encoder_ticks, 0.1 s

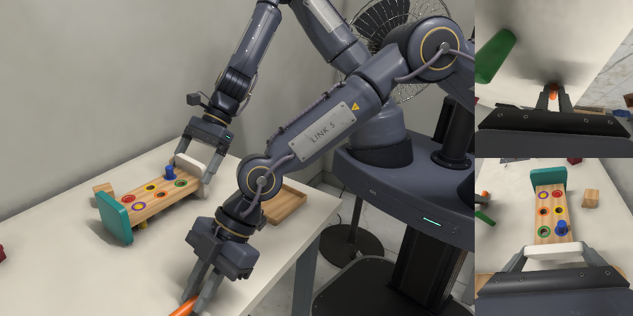R joints 67 28 44 117 81 -6 48, 494 -371 62, 67 8 -74, 13 -99 0, 100. L joints -48 78 -36 62 -7 25 51, 667 -99 18, 60 0 -80, -10 99 -8, 17. Torso joints 461. Camera 844 232 494, -55 -67 -50, -77 64 -2
2805,2365,2548,3381,2973,1977,2591,100,1507,2934,1639,2755,1970,2335,2624,17,461

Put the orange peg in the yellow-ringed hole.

2804,2365,2547,3381,2974,1977,2591,90,1506,2931,1638,2758,1970,2335,2624,0,461
